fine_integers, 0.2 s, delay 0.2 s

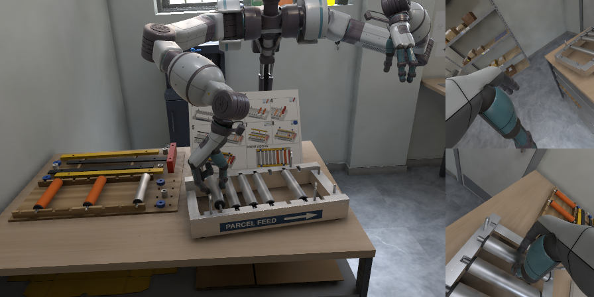R 842 -289 944, -2 22 -98, 11 -97 -22, 13, tips 22 35 153, 24 80 155, 9 56 79. L 525 378 1180, 0 0 -100, -100 0 0, 119, tips 21 14 152, 30 -130 154, 6 -130 154. Base. Camera 1812 -272 1512, -91 1 -42, 4 100 -5
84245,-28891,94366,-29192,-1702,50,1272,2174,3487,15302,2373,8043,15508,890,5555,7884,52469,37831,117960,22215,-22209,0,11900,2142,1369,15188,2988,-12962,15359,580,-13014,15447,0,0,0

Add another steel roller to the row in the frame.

84049,-29053,93565,-29199,-1572,29,0,2360,5589,14713,2719,5827,14793,893,5477,7946,52447,37823,117961,22215,-22211,0,11900,2135,1350,15194,2995,-12958,15361,581,-13009,15449,-3,0,0
